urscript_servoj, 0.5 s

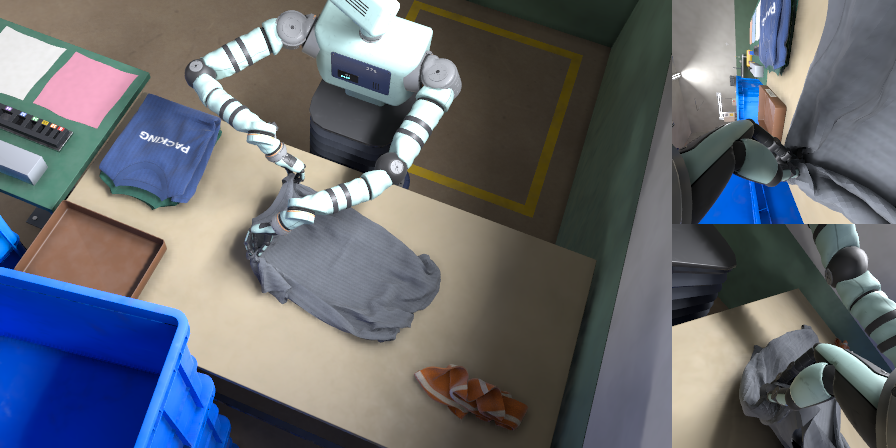R joints 68 58 -58 116 111 -68 -6, 424 -78 924, 4 0 -100, 0 100 0, 0, tips 13 30 105, 18 42 105, 5 43 106. L joints 82 12 -50 45 84 -51 -51, 692 -79 922, 60 0 -80, 0 100 0, 0, tips 13 -31 105, 19 -43 106, 2 -45 105. Torso joints 224. Base. Camera 1417 371 2671, -45 -14 -88, -38 93 5
servoj([1.1843, 1.0207, -1.0146, 2.0266, 1.9381, -1.1805, -0.1090]) # right
rq_move(255) # right
set_thumb([0.013, 0.030, 0.105]) # right
set_index([0.018, 0.042, 0.105]) # right
set_middle([0.005, 0.043, 0.106]) # right
servoj([1.4314, 0.2095, -0.8703, 0.7793, 1.4605, -0.8853, -0.8864]) # left
rq_move(254) # left
set_thumb([0.013, -0.031, 0.105]) # left
set_index([0.019, -0.043, 0.106]) # left
set_middle([0.002, -0.045, 0.105]) # left
set_torso([0.224])
set_base([0.000, 0.000, 0.0000])

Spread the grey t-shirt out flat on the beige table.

servoj([1.0937, 1.0574, -1.0085, 1.9927, 1.9704, -1.1643, -0.2307]) # right
set_thumb([0.017, 0.063, 0.089]) # right
set_index([0.015, 0.020, 0.093]) # right
set_middle([0.004, 0.031, 0.099]) # right
servoj([1.4974, 0.0261, -0.8093, 0.4331, 1.5400, -0.8198, -1.1204]) # left
rq_move(255) # left
set_thumb([0.017, -0.063, 0.088]) # left
set_index([0.015, -0.021, 0.095]) # left
set_middle([0.004, -0.036, 0.100]) # left
